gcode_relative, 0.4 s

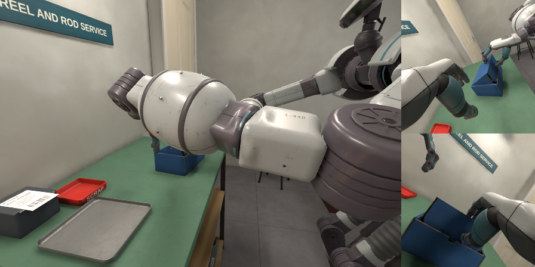R 758 1 949, 64 -10 -76, 76 -11 65, 46, tips 21 27 153, 30 93 154, 6 93 155. L 820 248 1013, 7 -32 -94, -37 87 -33, 75, tips 21 -10 153, 30 -105 155, 5 -105 154. Base. Camera 518 856 1211, 23 -94 -27, -97 -23 -1

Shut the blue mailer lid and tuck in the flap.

T1 G91 G1 X-9.9 Y9.6 Z-6.8 A1.7 B10.5 C0.1 S46.4
T1 M100 (thumb) -0.1 -3.9 1.1
T1 M100 (index) 0.0 2.7 0.4
T1 M100 (middle) -0.1 2.3 0.7
T2 G91 G1 X20.9 Y45.1 Z-6.0 A1.6 B-0.5 C15.6 S43.7
T2 M100 (thumb) 0.1 -11.7 0.0
T2 M100 (index) 0.0 13.7 0.0
T2 M100 (middle) 0.0 13.7 0.1
